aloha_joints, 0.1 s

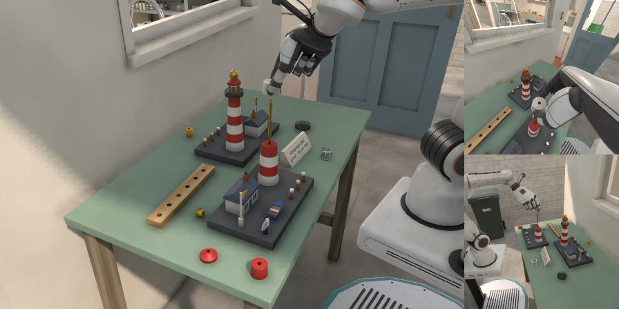R joints -45 -23 118 -70 89 95, 463 175 318, 38 23 -90, 53 -85 1, 20, tips 21 38 176, 22 95 178, 9 64 89, -14 61 79, -31 59 72. Torso joints 410. Base. Camera -68 939 666, 57 -64 -51, -76 -65 -2
[-0.786, -0.400, 2.063, -1.227, 1.547, 1.650, 0.15, 0.021, 0.038, 0.176, 0.022, 0.095, 0.178, 0.009, 0.064, 0.089, -0.014, 0.061, 0.079, -0.031, 0.059, 0.072, 0.410, 0.000, 0.000, 0.000]

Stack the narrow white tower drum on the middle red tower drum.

[-0.787, -0.397, 2.074, -1.207, 1.530, 1.644, 0.04, 0.023, 0.052, 0.173, 0.024, 0.082, 0.175, 0.009, 0.064, 0.089, -0.014, 0.062, 0.079, -0.030, 0.059, 0.073, 0.410, 0.000, 0.000, 0.000]
